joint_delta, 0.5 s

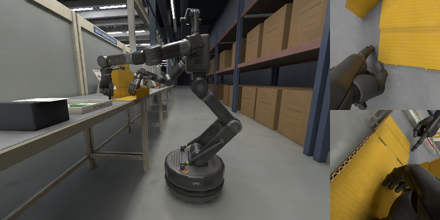R joints 45 15 -43 84 59 -73 -50, 513 -8 838, 20 0 -98, 6 100 1, 64, tips 15 7 124, 21 86 125, 4 86 125, -13 87 122, -28 89 109. L joints 68 41 -64 57 77 -79 -41, 557 357 846, -25 35 -90, -54 73 43, 0, tips 31 -84 88, 25 -145 95, 6 -38 67, -9 -31 65, -16 -28 82. Torso joints 299. Base. Camera 102 1261 938, 12 -98 -18, -99 -11 -2

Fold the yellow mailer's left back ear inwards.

R499499495494492501501501t500500500i500502501m500500500r500500500l500500500 L464574511636504495558500t500500500i507506507m500498497r499494494l502500491
